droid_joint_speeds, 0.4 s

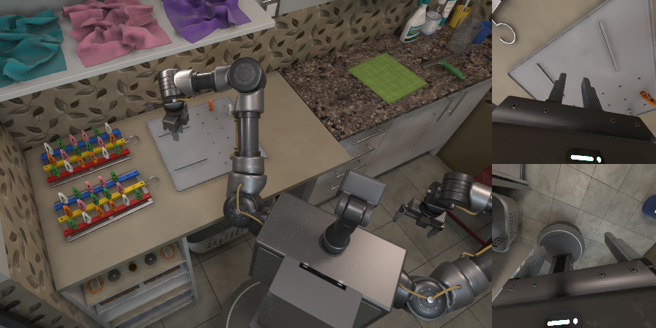R joints 113 40 -95 138 -84 19 -172, 387 -244 882, 0 0 -100, 0 -100 0, 110. L joints 131 18 86 107 67 34 -122, 272 641 959, -1 0 -100, 98 20 -1, 30. Torso joints 572. Base. Camera -390 67 1977, 53 23 -81, 47 -88 6

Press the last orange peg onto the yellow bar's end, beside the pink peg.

[0.00, 0.00, 0.00, 0.00, 0.00, 0.00, 0.00, 0.00, -0.09, -0.02, 0.38, -0.55, 0.08, 0.08, 0.01, 0.73, 0.000, 0.000, 0.000, 0.000]
